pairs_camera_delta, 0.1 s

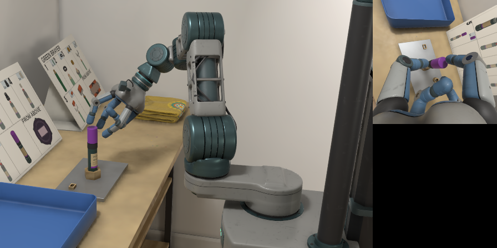R -238 12 1615, -64 77 4, -37 -35 86, 47, tips 0 -33 157, 47 0 158, 0 33 158, 23 0 98. Base. Camera 761, 5 -93 -36

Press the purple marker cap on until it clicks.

position x=+6 y=+6 z=+5 rotation rx=+0.5 ry=+1.1 rz=-2.1 grip=+1 thumb thumb_x=+0 thumb_y=-1 thumb_z=+0 index index_x=+0 index_y=+0 index_z=+0 middle middle_x=+0 middle_y=+0 middle_z=-1 ring ring_x=+0 ring_y=+0 ring_z=+1 | base forward=+0 left=+0 turn_left=+0.0
